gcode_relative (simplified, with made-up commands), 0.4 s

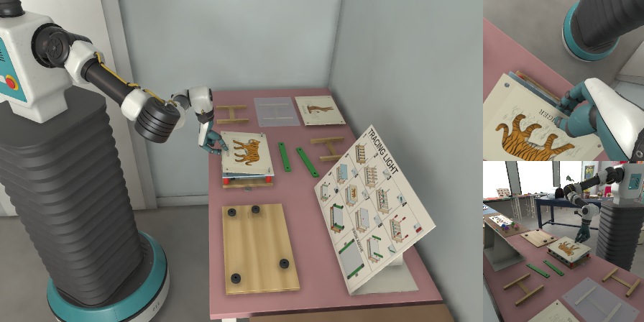R 286 -502 75, 35 -62 -70, -42 56 -71, 1, tips 15 35 125, 24 52 125, 6 51 125, -10 42 57, -22 41 52. Base. Camera -653 -1091 906, 69 37 -62, 48 -88 1

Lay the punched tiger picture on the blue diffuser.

G91 G1 X-5.2 Y7.5 Z3.5 A0.0 B0.0 C0.0 S23.5
M100 (thumb) 0.3 -14.6 0.3
M100 (index) 0.1 12.8 0.1
M100 (middle) 0.1 15.8 0.8
M100 (ring) 0.1 -1.1 3.0
M100 (little) 0.8 -0.9 1.9
